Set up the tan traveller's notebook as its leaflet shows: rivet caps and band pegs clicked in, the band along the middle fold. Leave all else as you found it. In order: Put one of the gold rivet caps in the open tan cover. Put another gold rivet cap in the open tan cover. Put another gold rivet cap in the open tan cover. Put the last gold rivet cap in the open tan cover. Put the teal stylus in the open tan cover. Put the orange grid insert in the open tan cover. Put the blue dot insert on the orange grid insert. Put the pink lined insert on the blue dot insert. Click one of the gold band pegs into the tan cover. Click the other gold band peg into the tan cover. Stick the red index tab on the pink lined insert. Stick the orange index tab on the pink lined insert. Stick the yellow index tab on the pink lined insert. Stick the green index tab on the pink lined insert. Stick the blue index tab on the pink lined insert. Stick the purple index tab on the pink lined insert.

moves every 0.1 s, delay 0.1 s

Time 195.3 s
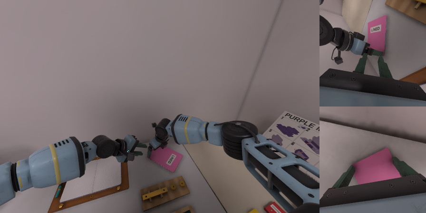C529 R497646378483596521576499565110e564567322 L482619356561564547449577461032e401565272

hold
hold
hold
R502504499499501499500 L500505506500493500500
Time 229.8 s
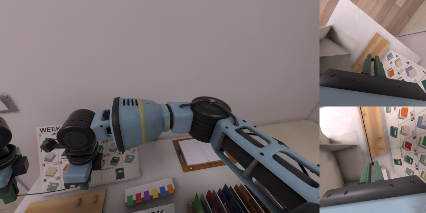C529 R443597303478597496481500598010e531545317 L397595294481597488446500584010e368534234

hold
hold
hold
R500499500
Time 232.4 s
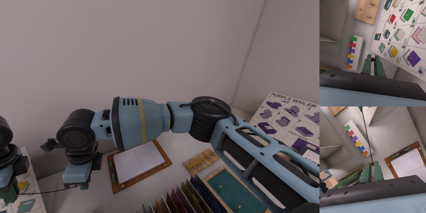C529 R443596303478597496482500598010e532544317 L397595294481597488446500584010e368534234

B503468468
B503470471
B503473473
B503476476
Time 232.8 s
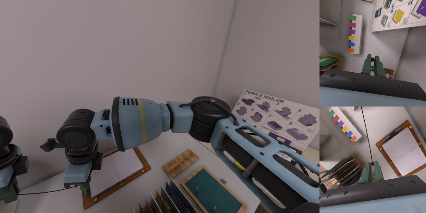C529 R443596303478597496481500598010e534544318 L397595294481597488446500584010e370533236

B502479479
B502483482
B502486486
B501490491
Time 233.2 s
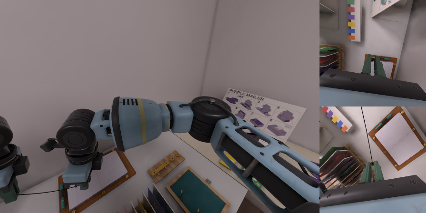C529 R443596303478597496481500598010e532544317 L397595294481597488446500584010e369533235

B501494495
hold
hold
hold
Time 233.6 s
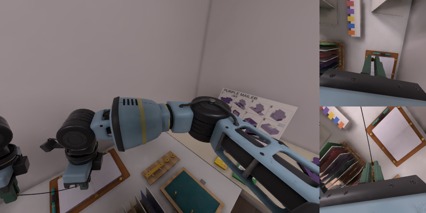C529 R443596303478597496481500598010e531544317 L397595294481597488446500584010e368533234

hold
R501507503500505500500 L499507511500507499500
R501514505500511499500 L497514523500515498500
R501516506500513499500 L496517527500517498500
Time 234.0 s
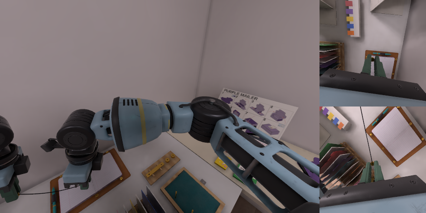C529 R443597304478597497485500599010e531545318 L397596296481598489450500587010e369534235

R500515506500513499500 L497516527501517498500
R500516505500512499500 L497516526502517499500
R499516504500512499500 L498516526502517499500
R498515505500513499500 L499516526501517499500e509505516
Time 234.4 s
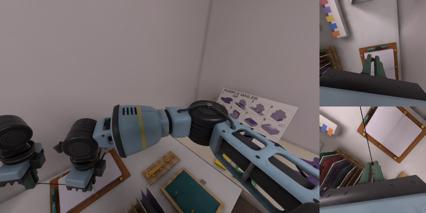C529 R444606307479598501507500600010e530549317 L395604310482598495478501597010e372539244

R498515505500513499500 L499516526501517499500
R498516505500512500500 L499517527501518499500
R497516505500512500500 L500517527501517500500
R496515506500513500500 L501516526501517500500
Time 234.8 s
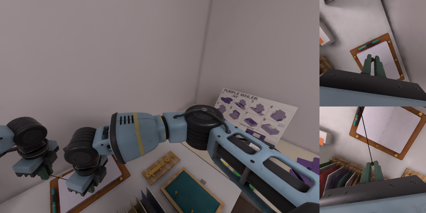C529 R442613309481598505526500597010e528552316 L395612322483599500504501600010e377543252

R496516505500513500500e493504497 L501516526501517500500
R496516505500512500500 L501516526501517500500
R495515506501512500500 L502516526501517501500
R494515506501513500500 L503515526501518501500
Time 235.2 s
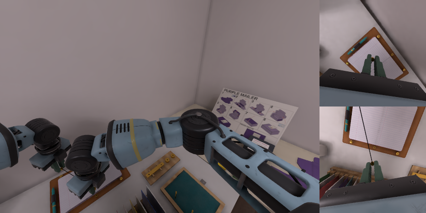C529 R441619311482598508542500591010e526554315 L396618332484599505527500596010e381547257

R494515506500513500500 L503516526502518501500
R494515506500512501500 L503516525502517501500e517510516
R493515506501512501500 L504516525501517502500
R493515506501513501500 L505515525501517502500
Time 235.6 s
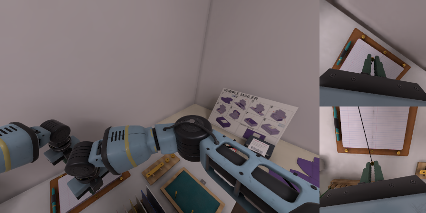C529 R438626314484598513561500579010e521559312 L398626345485598511555499584010e391553266

R492516506501513501500 L506516525501517502500
R491516507501512501500 L505515525502517502500
R491515507501511501500 L505516523502516502500
R495514504500507501500 L503515514501510502500
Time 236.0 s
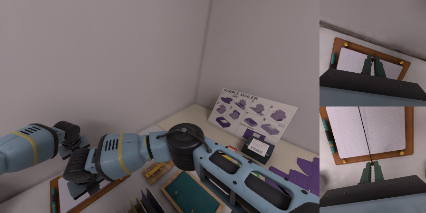C529 R435633317485598516574500568010e518562309 L400632354486598515572499569010e399559271

R499512501 L501513504
R500507500 L500507500
hold
hold
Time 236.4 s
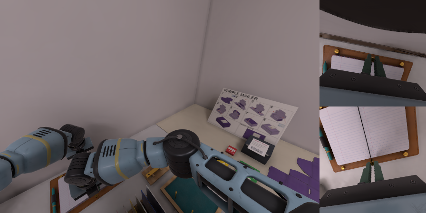C529 R433638318486597517578500563010e516566307 L401638358486597518578500562010e404564274

hold
hold
R499510500
R497518499
R497516498
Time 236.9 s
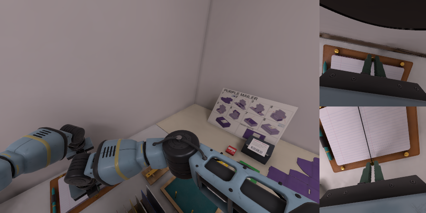C529 R433641318486597517578500563010e515568306 L401638358486597518578500562010e404564274

R499509499e497502497
R501506500e498500499
R500504500
hold
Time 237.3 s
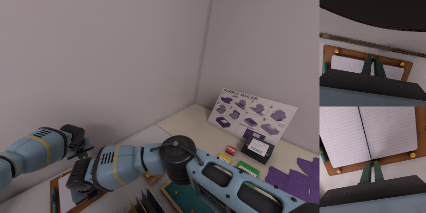C529 R432645317486597518578500563010e514569305 L401638358486597518578500563010e404564274

R500502500
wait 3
R500503500
hold
R500504500
hold
R501503501
